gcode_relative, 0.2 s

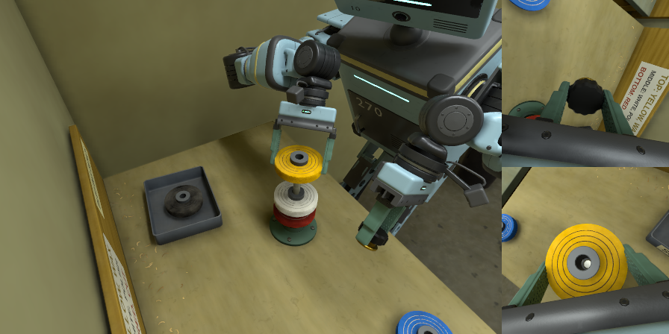R 502 66 217, 46 34 -82, 59 -81 0, 96. L 531 278 228, 54 3 -84, 84 -1 54, 44. Camera 864 425 675, -41 -61 -68, -81 58 -3

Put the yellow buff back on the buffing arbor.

T1 G91 G1 X0.2 Y0.7 Z-1.2 A0.0 B0.0 C0.0 S84.5
T2 G91 G1 X0.0 Y0.1 Z0.0 A0.0 B0.0 C0.0 S33.8
